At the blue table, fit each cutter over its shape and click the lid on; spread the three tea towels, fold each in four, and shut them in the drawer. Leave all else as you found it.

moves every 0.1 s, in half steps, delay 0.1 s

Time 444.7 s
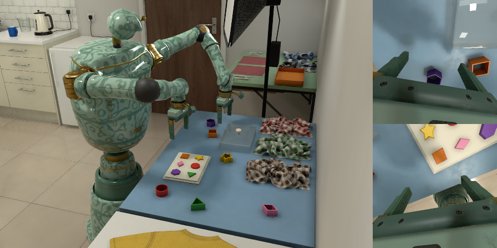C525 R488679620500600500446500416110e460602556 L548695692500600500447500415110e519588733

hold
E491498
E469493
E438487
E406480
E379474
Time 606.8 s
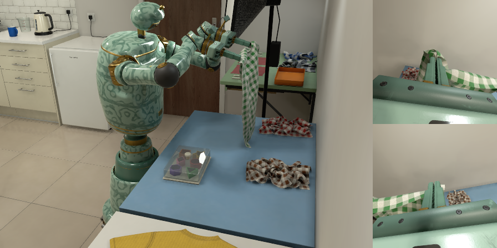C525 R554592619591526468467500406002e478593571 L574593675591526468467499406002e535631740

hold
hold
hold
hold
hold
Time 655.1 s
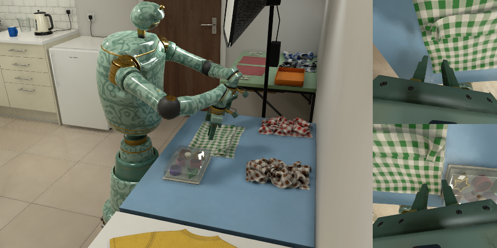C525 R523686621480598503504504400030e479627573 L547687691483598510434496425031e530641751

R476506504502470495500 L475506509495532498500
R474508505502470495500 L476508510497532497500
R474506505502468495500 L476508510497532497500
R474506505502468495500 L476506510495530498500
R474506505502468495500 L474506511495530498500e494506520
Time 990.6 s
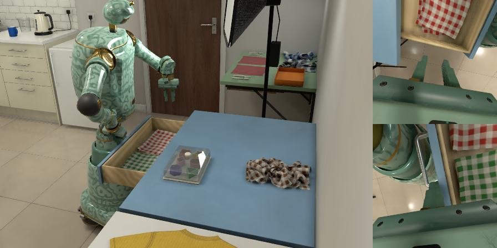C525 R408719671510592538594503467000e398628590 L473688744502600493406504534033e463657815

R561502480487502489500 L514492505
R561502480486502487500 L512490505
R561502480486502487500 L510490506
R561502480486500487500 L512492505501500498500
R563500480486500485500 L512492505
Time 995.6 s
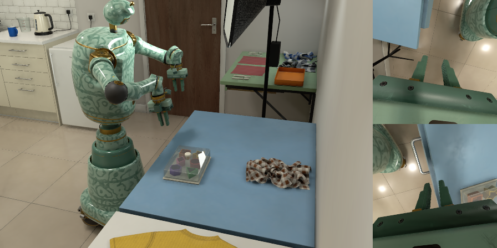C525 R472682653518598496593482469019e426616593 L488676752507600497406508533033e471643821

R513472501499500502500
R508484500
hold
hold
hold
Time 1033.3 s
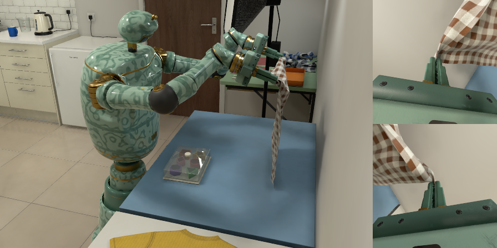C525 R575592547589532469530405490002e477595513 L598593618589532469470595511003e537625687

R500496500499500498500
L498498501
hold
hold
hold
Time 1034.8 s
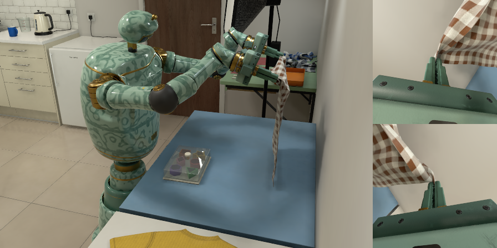C525 R575592547590531469529405490002e477595514 L598592618590532469470595511003e537624687

hold
hold
hold
hold
hold
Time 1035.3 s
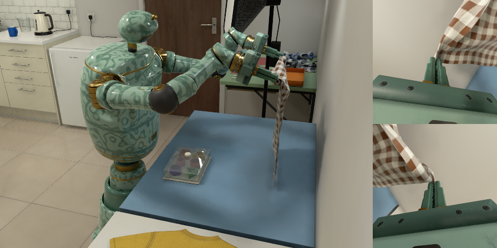C525 R575592547590531469529405490002e477595514 L598592618590532469470595511003e537624687

hold
hold
hold
hold
hold
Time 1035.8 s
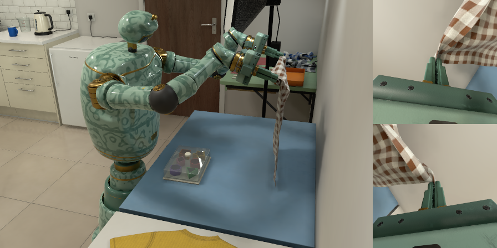C525 R575592547590531469529405490002e477595514 L598592618589532469470595511003e537624687

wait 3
L498498501499498498500
L499498503
R498496501 L500498504500496500500
L502496508500492500500
R498494501 L502494508500492500500
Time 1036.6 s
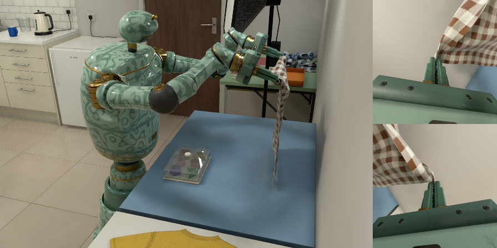C525 R575591547590531469529405490002e477595514 L598592619590531471470595510003e537624686

L502494508497490499500
R498494501 L500494509497490499500
R497494499 L500494509500490500500
R497494499 L500492509500490500500
L500494509500490500500
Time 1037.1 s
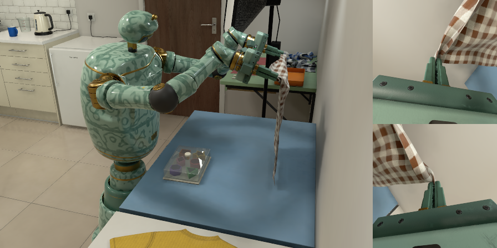C525 R575590547590531469529405490002e477594514 L599591621593531479470595507003e537624684

R498494501 L503494510499490498500
L503494510499490498500
R498496501 L500496509500492500500
R498496501 L499496507500494500500
hold
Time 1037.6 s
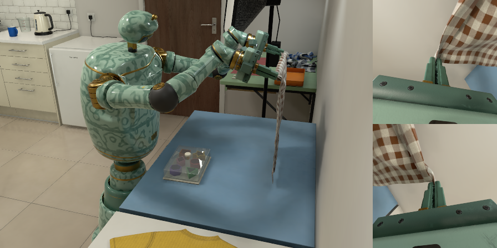C525 R575589547590531469529405490002e477594514 L600590624594531487469595504003e538623682

L499498503500498500500
R499498498
hold
hold
R498498501
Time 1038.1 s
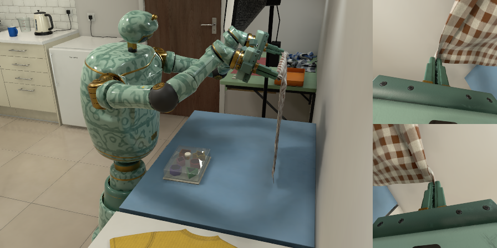C525 R575589547590531469529405490002e477593514 L600590624594531488469595504003e538623681

hold
hold
hold
B496504501
B490511502
B484518504
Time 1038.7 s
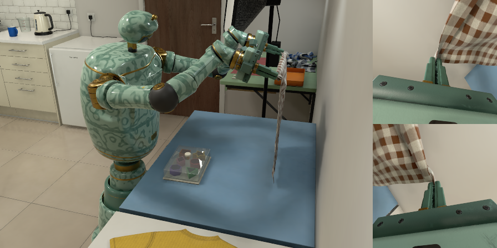C525 R574590548590531469530405490002e477593515 L599590625594531488469595504003e537623682

B479524506
B475529506
B471533507
B468536508
B467537508
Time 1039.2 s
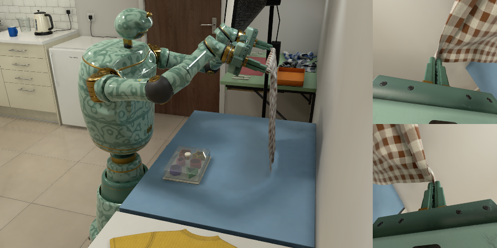C525 R569589571590531471530405491002e473593533 L592590649595531491469595503003e529623702

B468537508
B469536508
B471533507
B475528506
B480522505
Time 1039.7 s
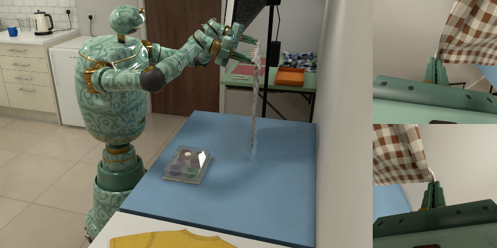C525 R560589599591531473530405492002e466593559 L581590678595531493469595502003e517623729

B486516504
B492510502
hold
hold
hold
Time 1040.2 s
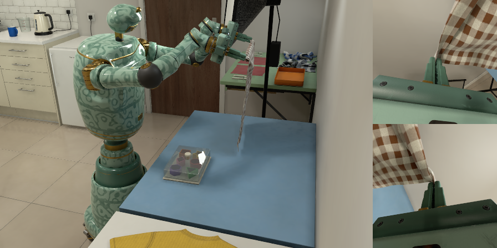C525 R558589608592531474530405492002e463593569 L578590687595531494469595502003e512623740

hold
hold
hold
hold
hold
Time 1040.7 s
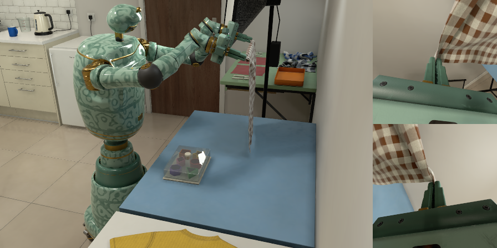C525 R558589608592531474530405492002e463593569 L578590687595531494469595502003e512623740

R504498498 L505498498
R513498494 L514498496
R527500488499502498500 L528498490499502498500
R539500485 L541498484
R549498483500502496500 L550500480501502497500
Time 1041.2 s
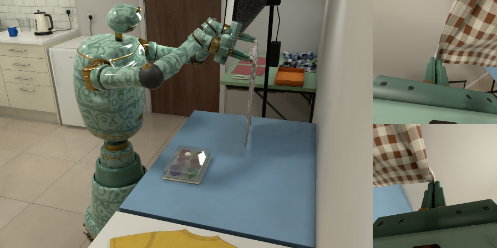C525 R562589606591531473530405492002e464594570 L583590685595530493470595502003e513622739

R556498478500502496500 L556500478501504497500
R557498475498502496500 L559498474498504496500
R558498477498504496500 L561498475498504496500
R558498477 L561498475
R559498476500502496500 L559496476500504496500
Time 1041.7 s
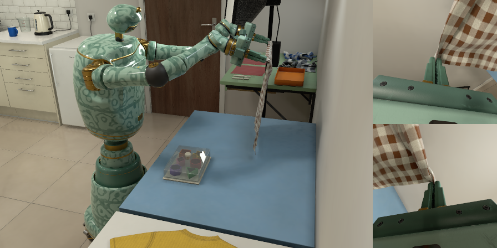C525 R578590599591529471527404492002e469595577 L599590679595529491471596502003e514616734

R559496476500502496500 L559498474
R558498477498504496500 L559500476500504496500
R551510482 L559500476
R540522487 L556504478499504498500
R515538494500500500500 L538522483
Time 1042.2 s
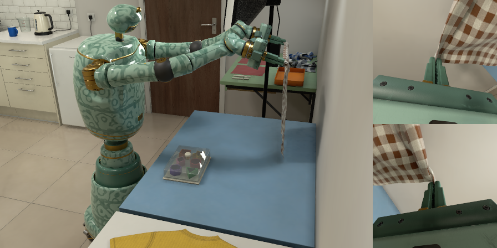C525 R594592593591527468525404491002e475594591 L616591672596527489474596503003e514607723

R486548504502500504500e495518474 L518542492501500502500
R463548510504500509500 L490550502501500506500
R450540516504500514500 L464546512500500511500
R445536520505500515500 L450542520501500513500
R445534520505500515500 L446538522502500514500
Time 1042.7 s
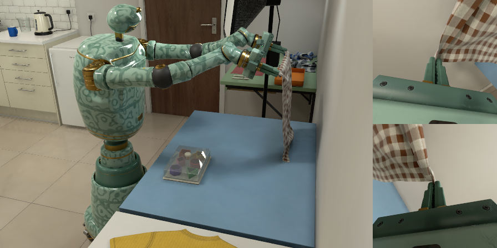C525 R587604595589534469532406489002e473599585 L615602672594532488468595504003e514610722

R445534518505500515500 L445536520503500516500e499534542
R442534517505500515500 L443536519503500516500
R443534519505500515500 L442536521500500515500
R444534521505500515500 L444536521500500515500
R445536520505500517500 L444538521503500516500
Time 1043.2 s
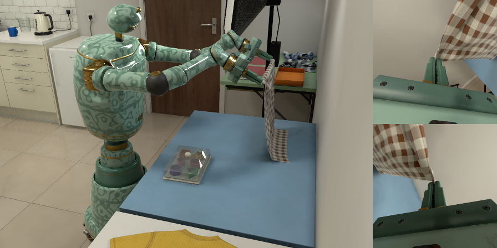C525 R572613600583547471544412485002e469603576 L600612677589545488455589506003e513621733

R446538517505500517500e487502482 L445538520504498518500
R446540517505500517500 L445540520502498519500
R446540517505502517500 L445542520502500519500
R446540517505502517500 L447544519502500519500
R447540519505500517500 L447542519504500518500
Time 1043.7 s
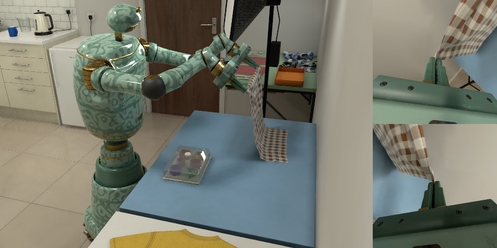C525 R558624605575560473557420480002e466605571 L585623683580559489442581507003e511630740

R446542517505500517500 L445542518504500518500
R446542517505500517500 L445542520502500519500
R449542518506500519500 L447544519502500519500
R451544517506500519500 L449546518504502518500e490514526
R450546516506500519500 L449548518504502520500
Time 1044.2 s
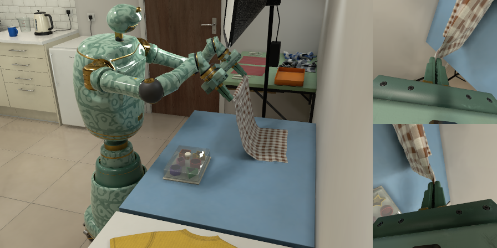C525 R544636610565573477569431476002e463607567 L571635688570571491430570509003e507637745

R450548516506500519500 L448550516503504523500
R450548516506500519500 L450548516503504521500
R451546517506500519500 L451550517503504521500
R453544517506500519500 L451550517503504523500
R452546515506500519500 L451548517505504522500
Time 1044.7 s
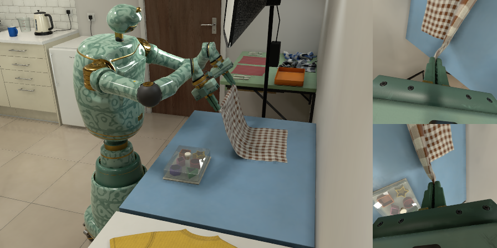C525 R531649615552584482579445472002e461610565 L557649692555583491418556514003e504640753

R450546516506500519500 L451546517504506520500
R450546516506500519500 L451548517503506521500
R453546517506500519500 L451550517503504521500
R454548516507500521500 L453550517505504522500e485512520
R454548516507500521500 L453550517505506522500e485514515
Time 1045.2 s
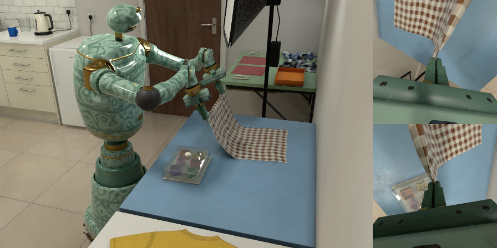C525 R518663619536593488587462469002e460613564 L544662697538592492410539520003e500643761

R454548514506500519500 L454550514505506522500
R453548517506500519500 L453550517506504519500
R454546516506500519500 L453550517506504519500
R453548517507500521500 L453550517505506522500
R454548516507500521500 L454548516505506522500
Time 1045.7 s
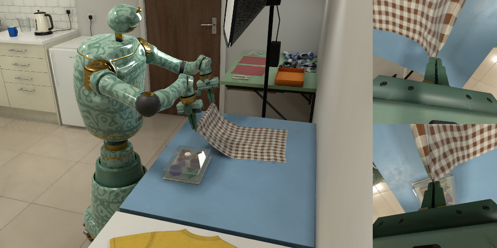C525 R505676624518598494593481468002e459619564 L531676702520598495405520526003e495646767

R454544514507500521500 L454546514505506522500
R454540514507500521500 L454544516505504522500e485512506
R456540515507500521500 L456542515508504523500e486512504
R456538515508500523500 L456540515508504523500
R458536514508500523500 L456536515508504523500
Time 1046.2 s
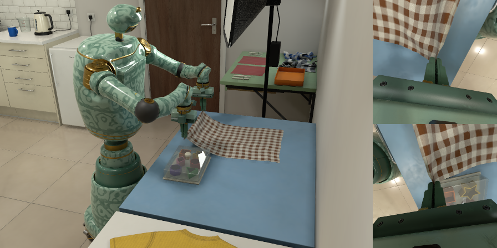C525 R493688628498600501594502467002e458626565 L519689706499600501405498531003e491649769

R460534513508500523500 L458536514508504523500
R468530512508500523500 L467532510508502523500
R477528508507500521500 L477528508508502523500
R486522504506500519500 L486522504506502519500
R492514501505500515500 L492516501505500515500
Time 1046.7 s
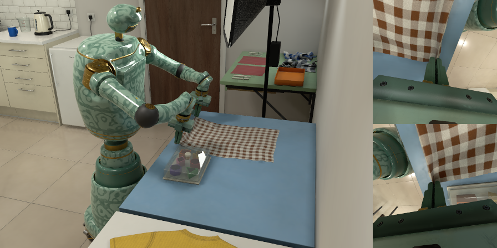C525 R484697631478597508592524468002e457632567 L510698709478597508408476532003e490650769

R496508502504500509500 L495508502502500510500
R498504501502500505500 L498504501502500505500
R498502501 L498502501
hold
hold
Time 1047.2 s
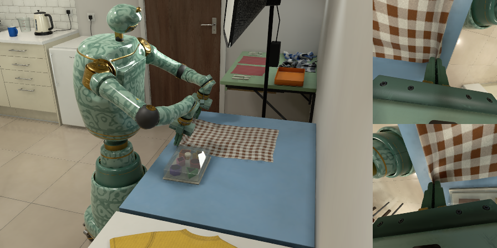C525 R484699631471595510590531469002e458634568 L509700709471595511410469531003e492650767

hold
R500500500 L500502500
R502504499 L502506499
R504510498 L504510498498500501500
R504514498 L504514498
R504514498498500496500 L504514498498500496500
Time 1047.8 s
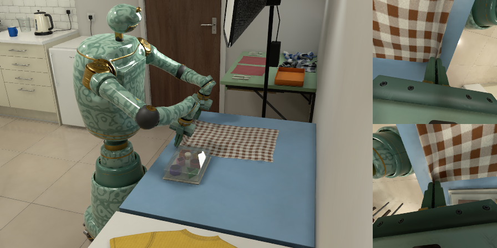C525 R484701631471595510590531469002e458634568 L510701709471595510410469531003e491651767

R505514498497500493500 L505512498499500492500e486518498
R504512498499500492500 L505510498497500493500
R504510498498500490500 L504510498497500493500
R504506498496500491500 L502508499498500490500
R502502499496500491500 L500504500498500490500
